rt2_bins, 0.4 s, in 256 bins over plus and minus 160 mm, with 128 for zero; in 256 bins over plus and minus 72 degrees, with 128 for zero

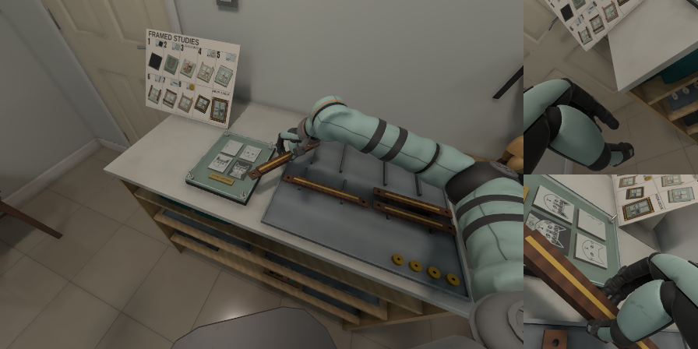R 541 -182 97, -1 0 -100, 92 40 -1, 23, tips 13 21 104, 20 56 105, 5 56 105. L 436 443 177, 0 0 -100, -97 25 0, 11, tips 13 -23 104, 13 -56 105, 6 -36 62. Base. Head -12 42. Camera 140 -16 513, 63 -15 -76, -20 -98 3

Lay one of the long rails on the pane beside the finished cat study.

0 138 158 128 128 128 156 230 128 128 128 128 128 128 128 128 128 128 128 128 128 128 128 223 128 128 128 128 128 128 128 128 128 128 128 128 128 128
